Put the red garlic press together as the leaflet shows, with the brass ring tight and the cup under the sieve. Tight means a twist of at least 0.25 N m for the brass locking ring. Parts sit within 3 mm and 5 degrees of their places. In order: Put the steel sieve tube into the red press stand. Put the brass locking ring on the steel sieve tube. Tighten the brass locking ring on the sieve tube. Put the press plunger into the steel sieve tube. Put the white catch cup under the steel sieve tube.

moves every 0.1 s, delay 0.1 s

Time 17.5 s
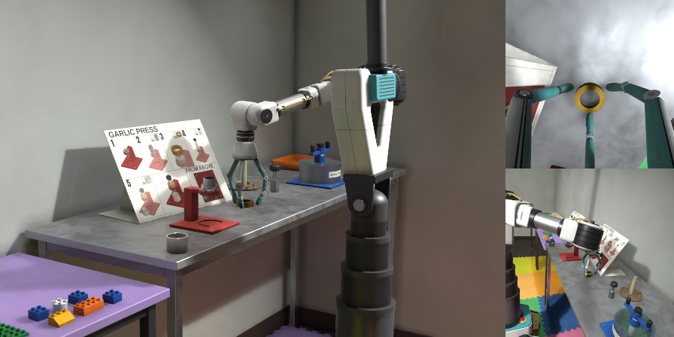C510 R494636844500600500573500431070t500458700i536521699m464521700e574544883

Rt500509500i493496500m507496500
Rt500512500i490494500m511494500
Rt500511500i490494500m509494500
Rt500503499i496498499m504497499
Rt500508497i490494497m510494496
Rt500513496i484490495m517490495
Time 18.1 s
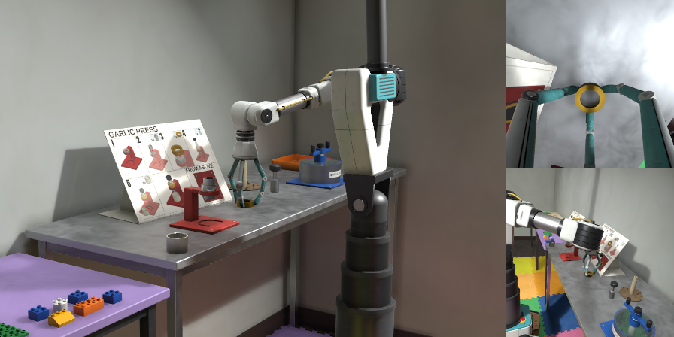C510 R494636844500600500573500431053t500467700i529517700m472516700e574544883

Ri484490495m517490495
R500496499
R500486497500499500500
R498472493500496500500
R494459481501488501500
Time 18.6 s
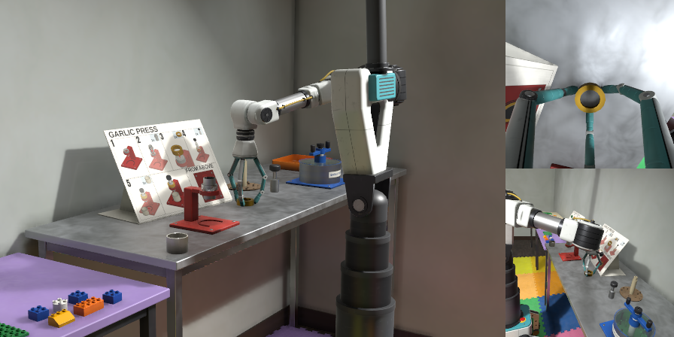C510 R494633844500600500573500432051t500468699i528516699m472516699e574543883

R489452468501479502500
R485454456501472503500
R482459450501467503500e469480491
R482466448501465503500
R482470449500464503500
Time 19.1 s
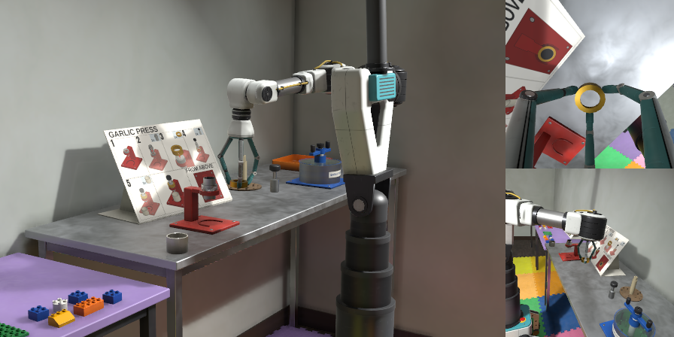C510 R488615828496600500592504462051t500468699i528516699m472516699e567536881

R483473450499464503500
R483474452499464503500
R483474451499464503500
R482473451498465503500e470488483
R481472448498465503500e468486480
